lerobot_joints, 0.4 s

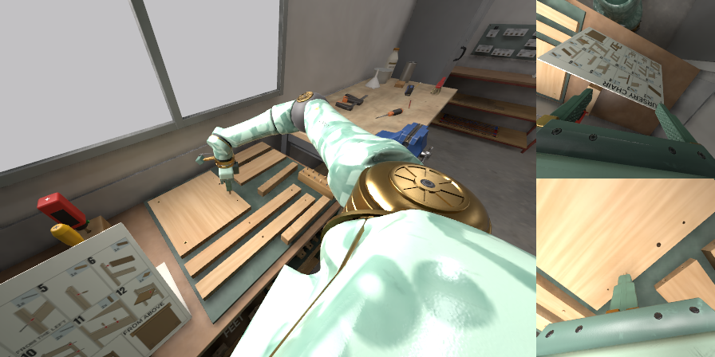R joints 99 54 -117 78 -103 73 -45, 537 -398 68, 3 3 -100, 73 -68 0, 0. L joints 137 33 -110 89 160 -114 90, 495 176 402, 0 0 -100, 0 100 0, 110. Torso joints 302. Base. Head -56 42. Camera 128 -69 574, 41 -61 -67, -83 -56 0
{"right_j1.pos": 99.1, "right_j2.pos": 53.8, "right_j3.pos": -116.9, "right_j4.pos": 78.3, "right_j5.pos": -103.4, "right_j6.pos": 72.9, "right_j7.pos": -44.7, "right_grip.pos": 0, "left_j1.pos": 137.3, "left_j2.pos": 32.5, "left_j3.pos": -109.8, "left_j4.pos": 89.0, "left_j5.pos": 159.6, "left_j6.pos": -114.4, "left_j7.pos": 89.6, "left_grip.pos": 100, "t1.pos": 302.1, "forward.pos": 0.0, "left.pos": 0.0, "turn_left.pos": 0.0, "pan.pos": -56.0, "tilt.pos": 42.3}

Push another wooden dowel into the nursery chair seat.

{"right_j1.pos": 104.1, "right_j2.pos": 64.7, "right_j3.pos": -118.6, "right_j4.pos": 85.8, "right_j5.pos": -106.1, "right_j6.pos": 76.1, "right_j7.pos": -49.2, "right_grip.pos": 20, "left_j1.pos": 137.3, "left_j2.pos": 32.6, "left_j3.pos": -109.8, "left_j4.pos": 89.1, "left_j5.pos": 159.6, "left_j6.pos": -114.4, "left_j7.pos": 89.6, "left_grip.pos": 100, "t1.pos": 302.4, "forward.pos": 0.0, "left.pos": 0.0, "turn_left.pos": 0.0, "pan.pos": -55.9, "tilt.pos": 42.3}
